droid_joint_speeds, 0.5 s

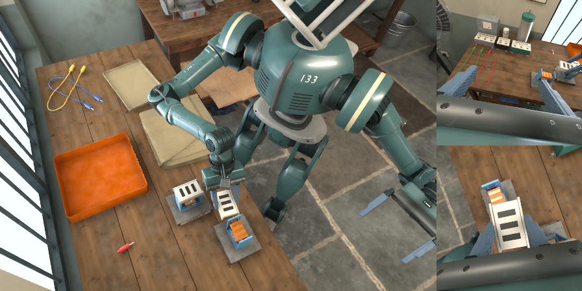R joints 67 17 -67 104 -118 87 22, 451 45 168, 24 34 -91, 83 -56 0, 51. L joints -13 47 62 132 -90 86 -13, 356 406 327, 81 -32 -48, -40 -92 -5, 110. Torso joints 441. Base. Camera 773 222 964, -48 -33 -82, -61 79 4

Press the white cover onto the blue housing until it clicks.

[-0.01, -0.33, -0.14, -0.47, -0.04, -0.21, -0.31, 0.62, 0.00, 0.00, 0.00, 0.00, 0.00, 0.00, 0.00, 0.00, 0.000, 0.000, 0.000, 0.000]
